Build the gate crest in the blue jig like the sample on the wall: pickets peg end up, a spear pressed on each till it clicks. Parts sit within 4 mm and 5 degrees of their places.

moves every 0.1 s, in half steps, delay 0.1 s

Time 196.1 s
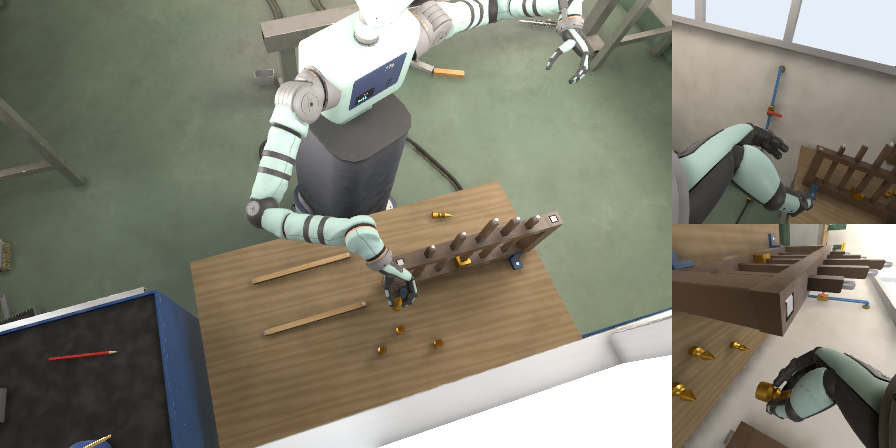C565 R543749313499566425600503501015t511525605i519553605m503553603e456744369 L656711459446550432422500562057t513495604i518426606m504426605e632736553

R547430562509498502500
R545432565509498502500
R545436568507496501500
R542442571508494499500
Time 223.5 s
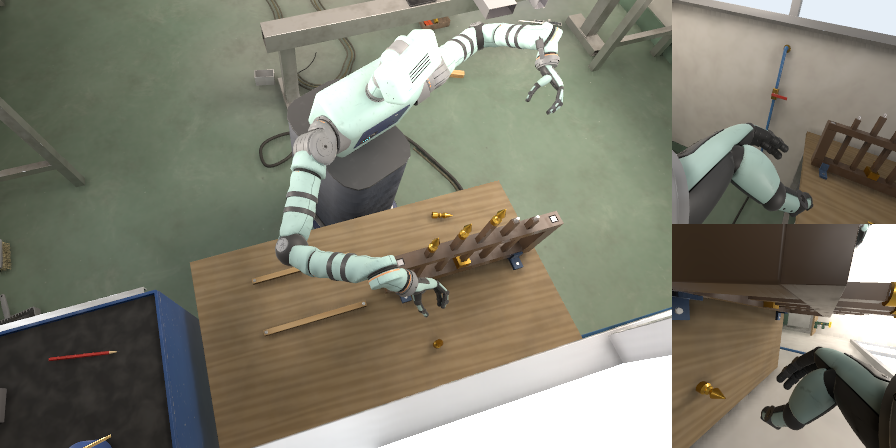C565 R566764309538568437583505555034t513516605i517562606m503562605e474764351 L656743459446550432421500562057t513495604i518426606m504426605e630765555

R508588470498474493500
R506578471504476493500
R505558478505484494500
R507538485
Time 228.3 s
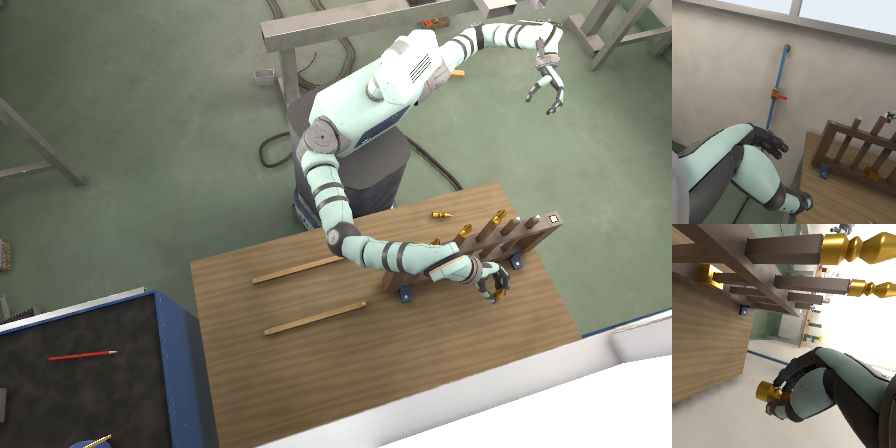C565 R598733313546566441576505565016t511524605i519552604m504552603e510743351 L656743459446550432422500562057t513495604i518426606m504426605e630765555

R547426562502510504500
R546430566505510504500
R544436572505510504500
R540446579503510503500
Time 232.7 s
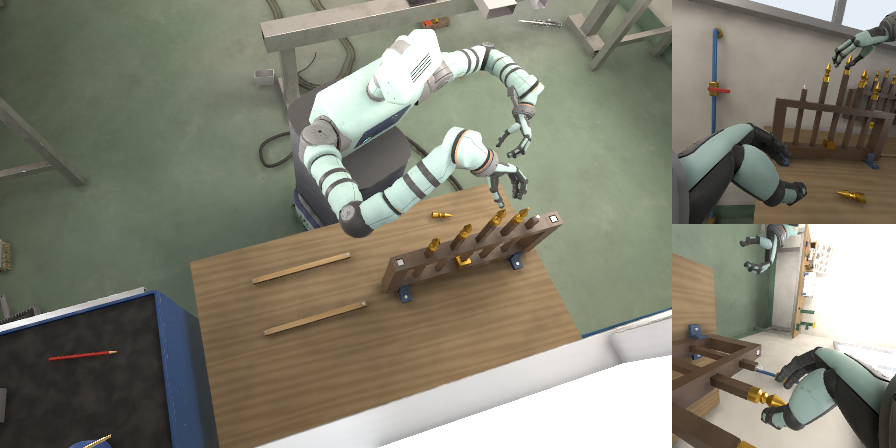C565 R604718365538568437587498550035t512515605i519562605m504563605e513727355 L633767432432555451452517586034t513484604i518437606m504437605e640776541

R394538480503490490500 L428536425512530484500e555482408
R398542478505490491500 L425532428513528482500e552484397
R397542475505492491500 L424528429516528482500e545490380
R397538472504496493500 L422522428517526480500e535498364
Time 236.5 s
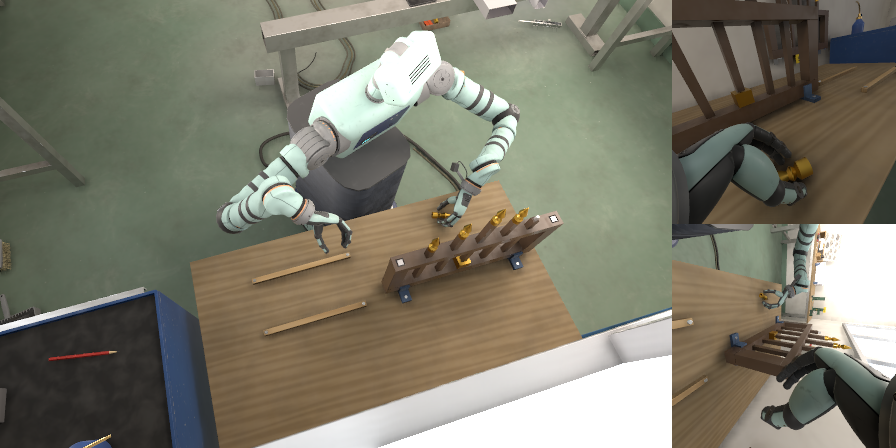C565 R503744345526571434593500537034t513516605i518562605m504562605e430768377 L590803396442582500501500600035t513484604i518437605m504437605e650784482

hold
Lt501494500i500505500m500502500
Lt500492500i501504500m500505500
Lt500490500i501508499m499506500
Lt501490499i500508498m500508497
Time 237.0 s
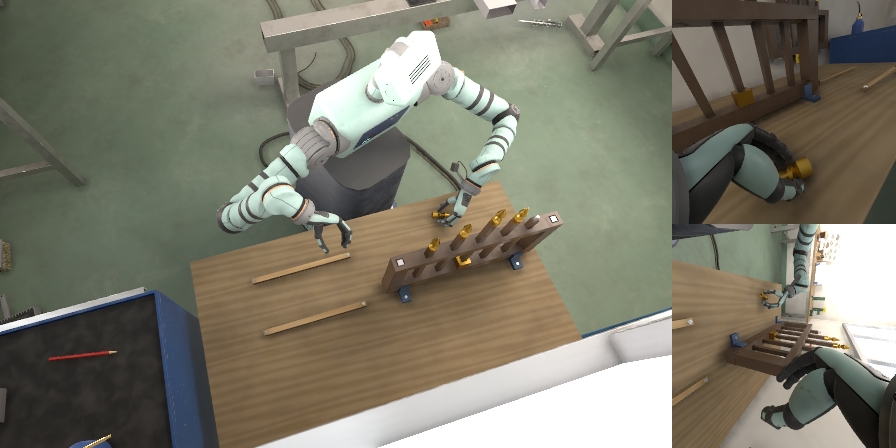C565 R503744345526571434593500537034t513516605i518562605m504562605e430768377 L590803396442582500501500600026t513479605i519441605m504440605e650784482

Lt501490499i500508498m500508497
Lt501489498i499507498m500508497
Lt501487498i499507498m500508497
Lt500487497i499508498
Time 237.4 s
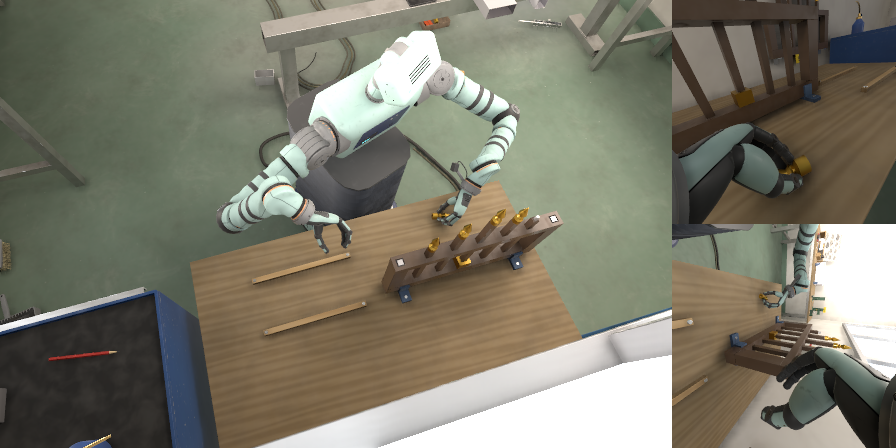C565 R503744345526571434593500537034t513516605i518562605m504562605e430768377 L590803396442582500501500600016t514474605i519446604m503446604e650784482

Lt499486497m500508497
Lt498486497
Lt498486496
hold
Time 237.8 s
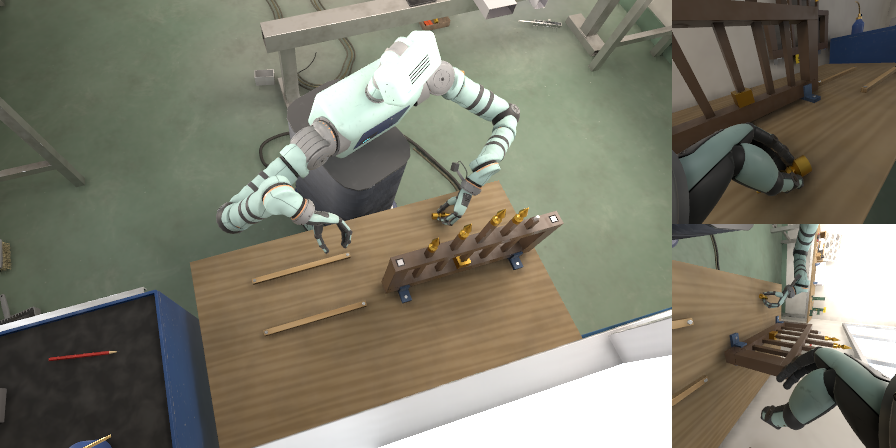C565 R503744345526571434593500537034t513516605i518562605m504562605e430768377 L590803396442582500501500600015t513475606i518447604m502447603e650784482

hold
L499480502
L502460501500500497500
L506446500495502493500
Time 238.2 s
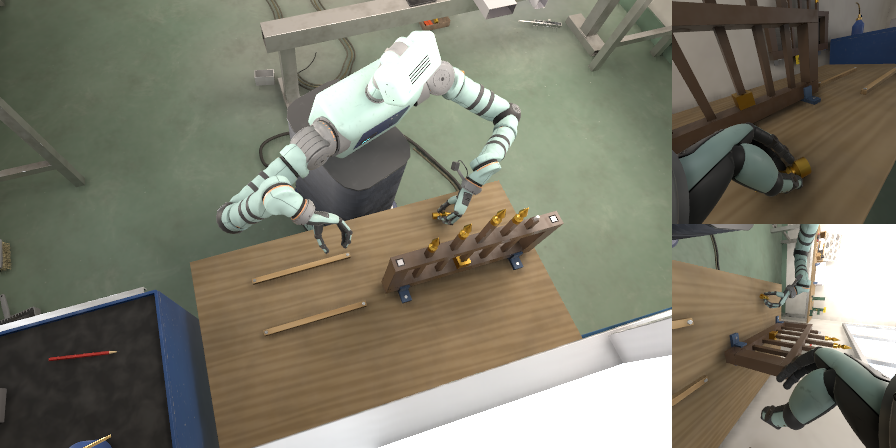C565 R503744345526571434593500537034t513516605i518562605m504562605e430768377 L590800395443582500501500600015t512475606i518448604m502447603e651783481

L508436497489506488500
L514438493483512480500t499487496
L518446492481516476500t498487496
L522452490480516475500t497487496
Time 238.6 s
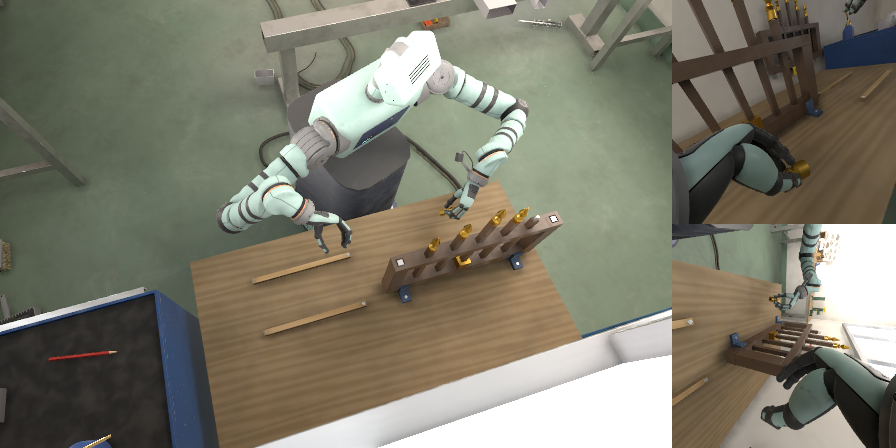C565 R503744345526570434593500537034t513516605i518562605m504562605e430768377 L592788394453588496507509599011t512473605i518451603m502447603e653775479

L523454488480516475500i500504499
L525456487480516475500i499505498
L525454487479518472500t499487496
L527454487479518472500e499486486
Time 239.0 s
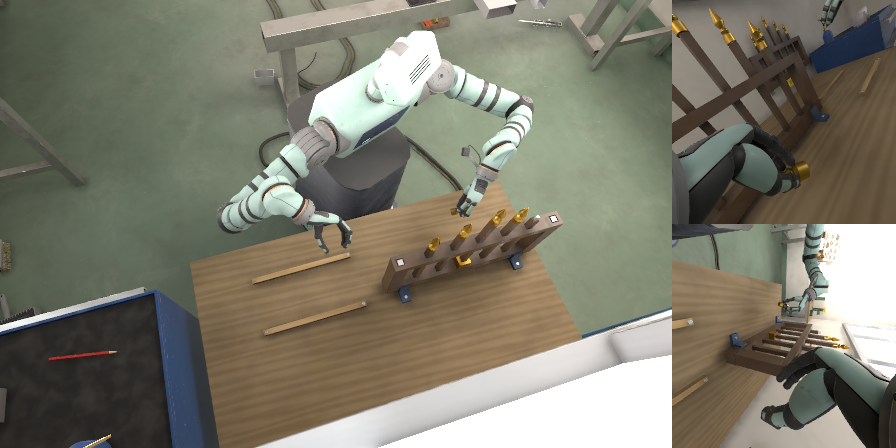C565 R503744345526571434593500537034t513516605i518562605m504562605e430768377 L598779390469594487523521595011t510473605i518452603m502446604e655769476

L529456485481516473500
L529456485481516473500
L530454484481516473500
L530452484481518473500
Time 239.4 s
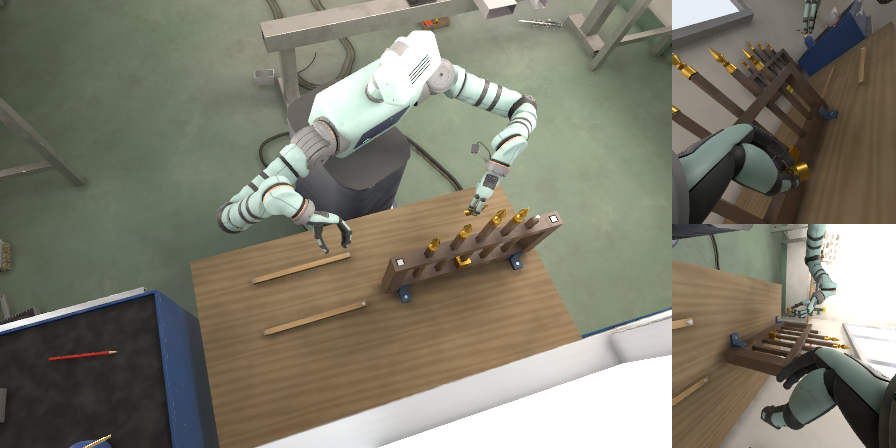C565 R503744345526571434593500537034t513516605i518562605m504562605e430768377 L605770386487596475540528587011t510473605i518452603m502446604e655765474

L530454484481518473500
L531452485481518473500
L530450486482518474500
L527450487481518473500
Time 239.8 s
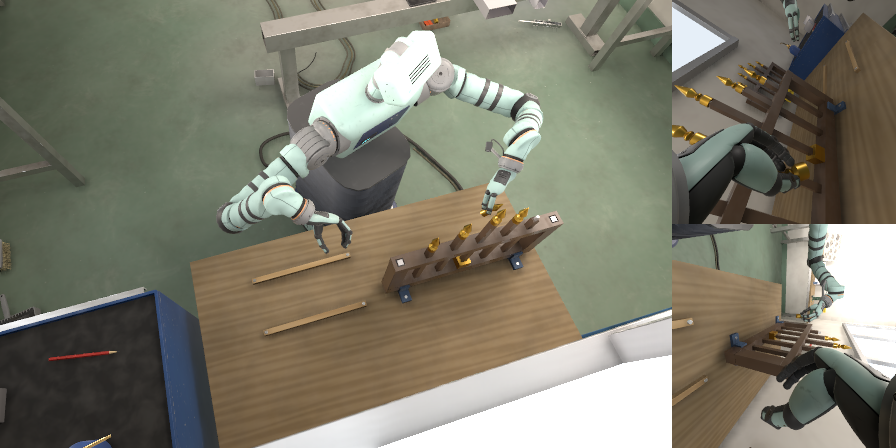C565 R503744345526571434593500537034t513516605i518562605m504562605e430768377 L612759381502593463558529576011t510473605i518452603m502446604e655761471

L527448487481518473500
L529446485481518473500
L527446487481518473500
L527448487482518474500
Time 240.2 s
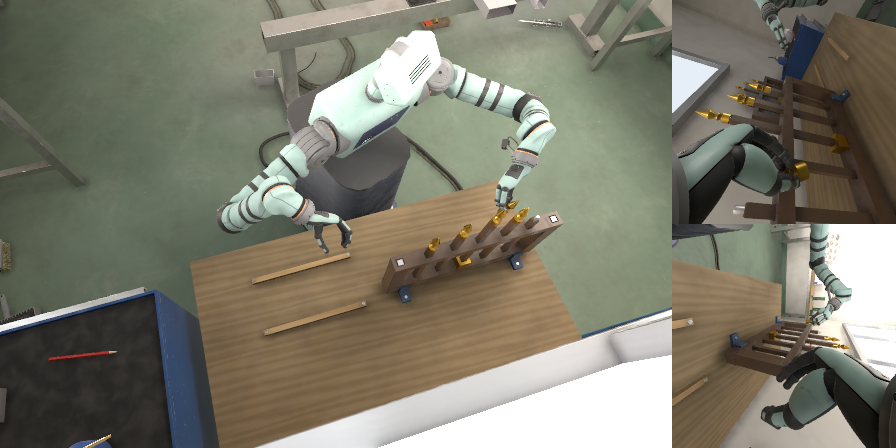C565 R503744345526571434593500537034t513516605i518562605m504562605e430768377 L619748377514585449573526563011t510473605i518452603m502446604e654757468

L526446485482518474500
L526448482480520475500
L524450481481520473500
L524454478482520474500
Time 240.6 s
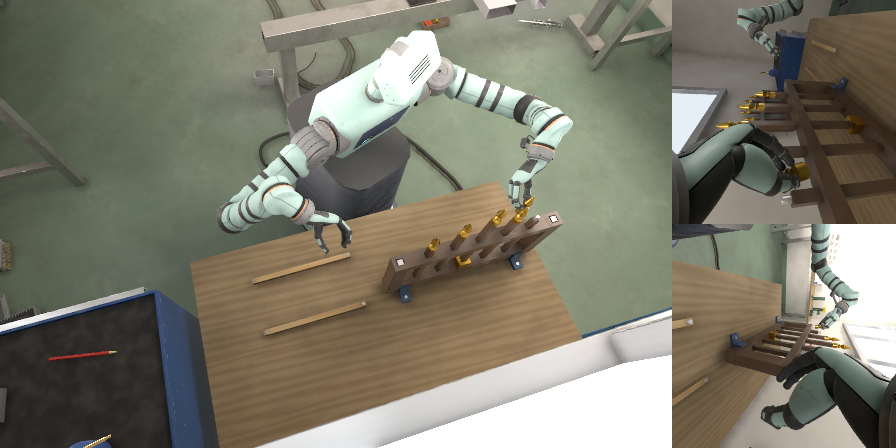C565 R503744345526571434593500537034t513516605i518562605m504562605e430768377 L625737372520573435586518548011t510473605i518452603m502446604e653754464

L524458476482518474500
L521464476482518474500
L518474476486516477500
L513490482489510482500
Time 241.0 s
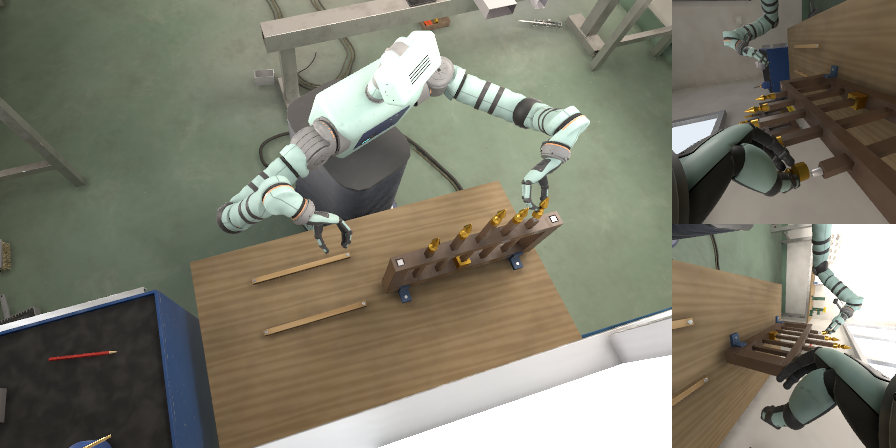C565 R503744345526571434593500537034t513516605i518562605m504562605e430768377 L630729366523560424594506533011t510473605i518452603m502446604e650751458

L509502489494506489500
L505502497497504495500
hold
hold
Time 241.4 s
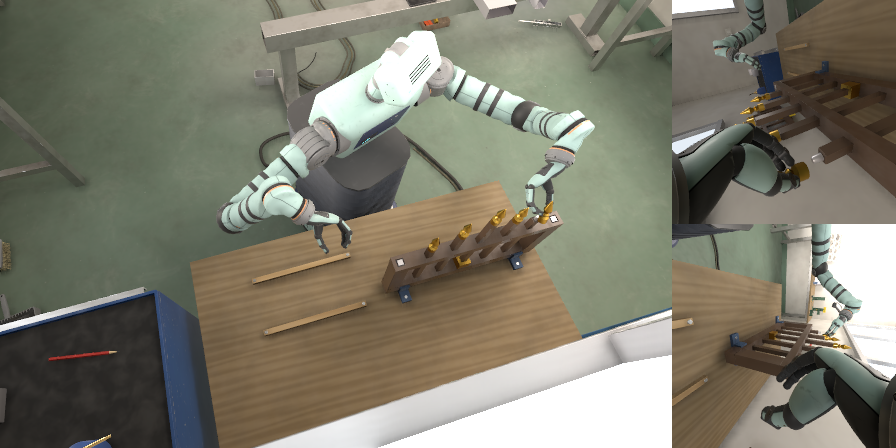C565 R503744345526571434593500537034t513516605i518562605m504562605e430768377 L632729363523556420596500528011t510473605i518452603m502446604e649751455

hold
hold
hold
L499498504503500500500
L499496504506500502500
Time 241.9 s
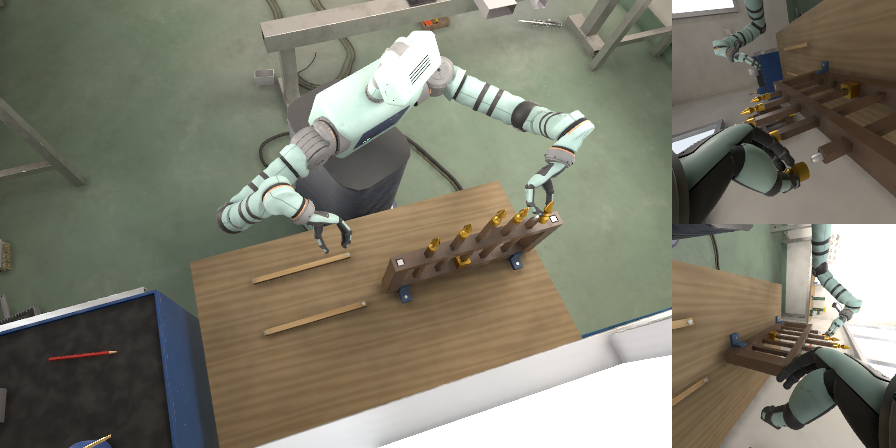C565 R503744345526571434593500537034t513516605i518562605m504562605e430768377 L632729363523556420596500528011t510473605i518452603m502446604e649751455

L499496504507500504500
L499498504509500502500
L500498503509500502500
L500498503509500502500
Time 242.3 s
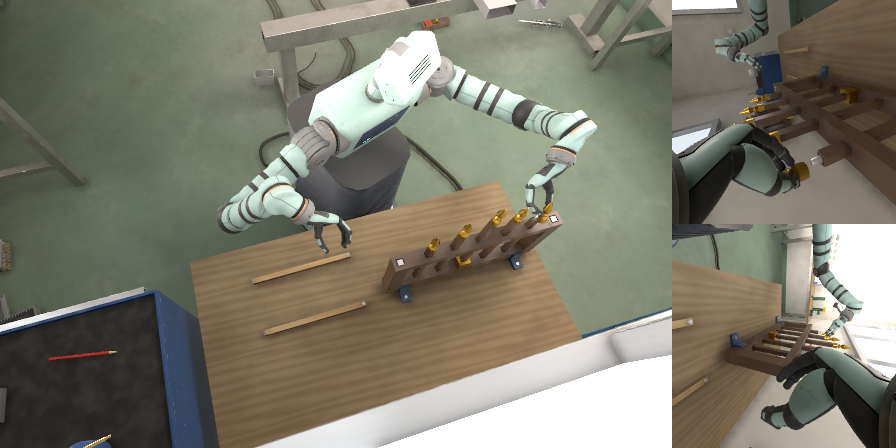C565 R503744345526571434593500537034t513516605i518562605m504562605e430768377 L632729364522561424596500528011t510473605i518452603m502446604e649749455

L497496503509500502500
L499498504509500502500
L499498504509500502500
L500498503507500504500
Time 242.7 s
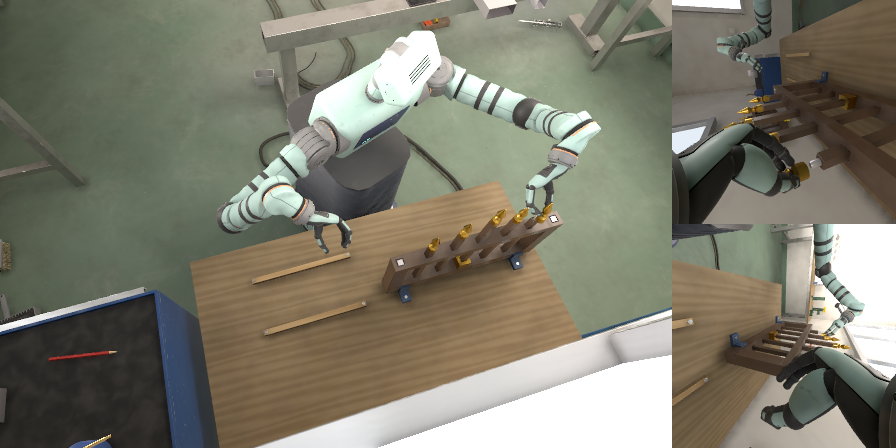C565 R503744345526571434593500537034t513516605i518562605m504562605e430768377 L631729364521566428596500528011t510473605i518452603m502446604e648746454

L500498503507500504500
L499498504509500502500
L499496504509500502500
L499496504507500501500
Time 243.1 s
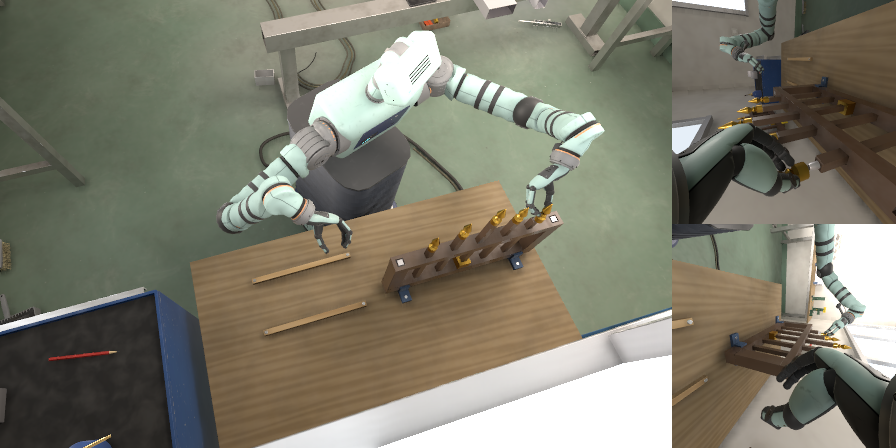C565 R503744345526571434593500537034t513516605i518562605m504562605e430768377 L631730364519571433596500528011t510473605i518452603m502446604e647744453

L499498504507500501500
L500498503507500501500
hold
hold
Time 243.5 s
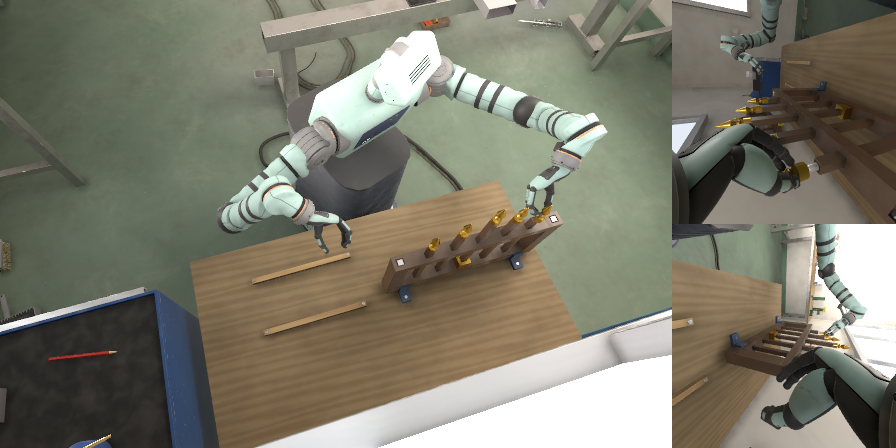C565 R503744345526571434593500537034t513516605i518562605m504562605e430768377 L631730364519575437596500528011t510473605i518452603m502446604e646741452

L500496506503498500500
L501494508504498498500
L501494508504500495500
L499494507504502495500
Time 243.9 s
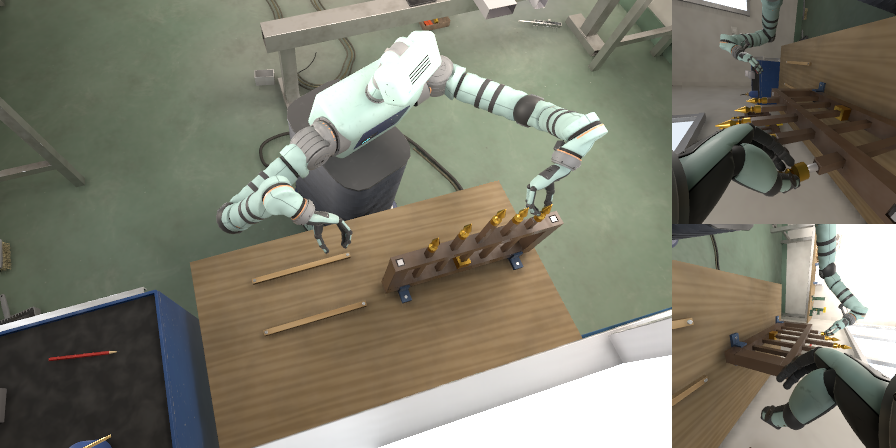C565 R503744345526571434593500537034t513516605i518562605m504562605e430768377 L631730365520576439596498529011t510473605i518452603m502446604e646740451

L499494507505500497500
L502494507505500497500
L500494506503500497500
hold
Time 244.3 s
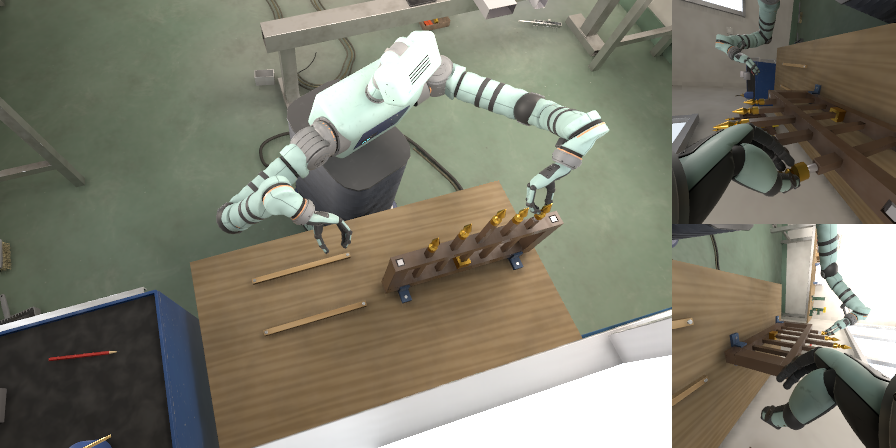C565 R503744345526571434593500537034t513516605i518562605m504562605e430768377 L631729365522578441596494528011t510473605i518452603m502446604e645738451

hold
hold
L503500505500500503500
L505504504502500504500
L503508503
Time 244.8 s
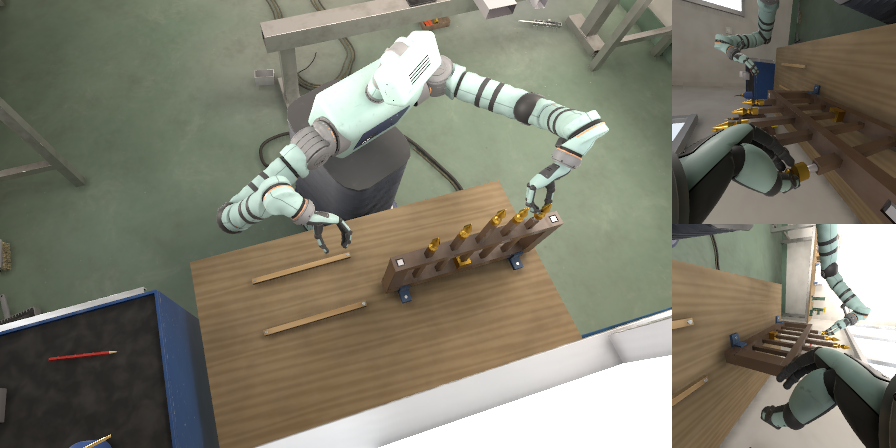C565 R503744345526571434593500537034t513516605i518562605m504562605e430768377 L631729366522578442596494528011t510473605i518452603m502446604e645738451

L500510503
L499512504
L500512506
hold
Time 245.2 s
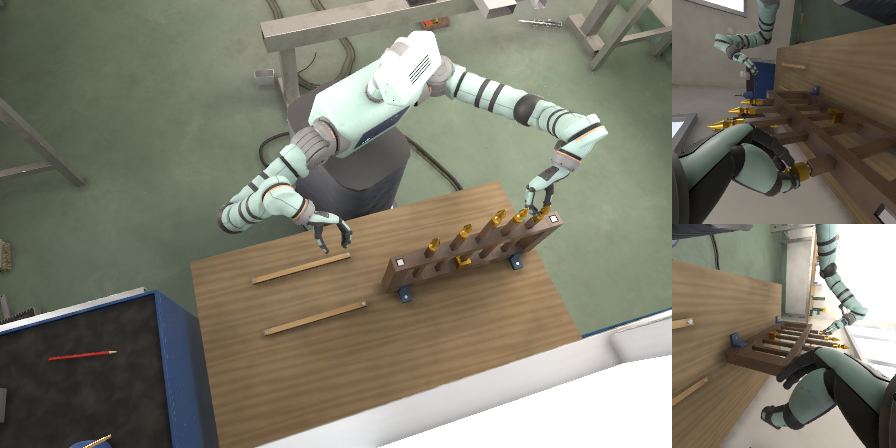C565 R503744345526571434593500537034t513516605i518562605m504562605e430768377 L632732365521579442596495528011t510473605i518452603m502446604e646740452

hold
hold
Lt500493498i500502499m500504498
L499496504t500499500i500499500m500501500
L499494504t500501500m500499500
